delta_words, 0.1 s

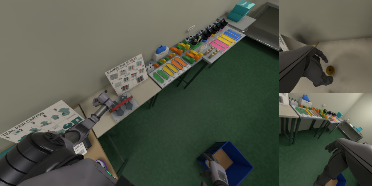R 388 698 -144, 0 100 0, 53 0 85, 96, tips 15 -12 123, 26 105 124, 5 106 125, -16 106 122, -40 102 103. L -407 913 331, 0 100 0, 100 0 -4, 28, tips 15 -17 125, 23 -76 126, 5 -44 74, -11 -40 66, -27 -37 59. Base. Head 32 64. Camera 949, 0 90 44, 100 0 0

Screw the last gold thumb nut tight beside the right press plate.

R right 0t500500500 L down 2 away 1 tipaway 0 close 1t500500500i500500500m500500500r500500500l500500500
